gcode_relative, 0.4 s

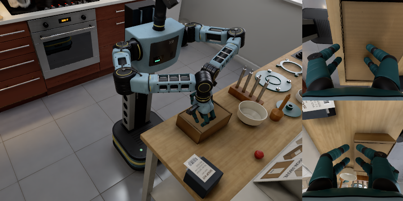R 551 -115 181, 13 19 -97, -99 -1 -13, 15, tips 19 -15 131, 19 16 131, -19 15 131, -19 -15 131. L 421 29 95, 0 0 -100, 100 4 0, 60, tips 19 39 130, 19 -37 131, -19 -36 131, -19 38 130. Base. Camera 922 -755 906, -56 48 -67, 60 80 8

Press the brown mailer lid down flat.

T1 G91 G1 X-68.9 Y-48.6 Z8.5 A-7.3 B-14.0 C-1.3 S14.6
T2 G91 G1 X-0.8 Y0.2 Z-0.4 A0.0 B0.0 C0.0 S56.3
T2 M100 (thumb) -1.0 -0.9 0.9
